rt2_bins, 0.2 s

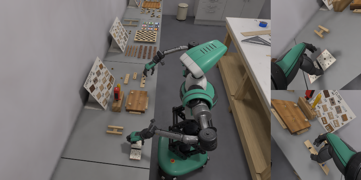R 393 -305 994, 0 -1 -100, 91 42 0, 36, tips 15 21 124, 24 72 125, 7 72 125, -10 40 66, -22 39 59. L 423 397 941, 0 1 -100, -98 21 0, 80, tips 15 0 125, 24 -94 126, 6 -95 125, -10 -40 66, -22 -40 59. Base. Camera 334 1166 2155, 9 -73 -68, -99 -13 1

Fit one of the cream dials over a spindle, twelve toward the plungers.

0 128 128 128 128 128 128 160 128 128 128 128 128 128 128 128 128 128 128 128 128 128 128 128 157 127 128 128 149 36 128 128 128 128 128 128 128 128 128 128 128 128 128 128 128 128 128 128
